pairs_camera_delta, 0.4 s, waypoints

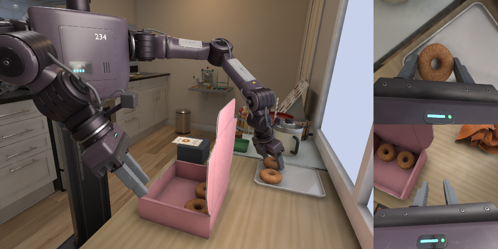R -88 115 427, 55 77 31, 12 30 -95, 30. L 341 149 868, 42 78 46, 43 28 -86, 67. Base. Camera 424, 2 -95 -30

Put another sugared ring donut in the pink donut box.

R: position x=-1 y=+0 z=+0 | L: position x=-5 y=-49 z=-17 rotation rx=+0.0 ry=+3.2 rz=+1.1 grip=-1 | base forward=+0 left=+0 turn_left=+0.0
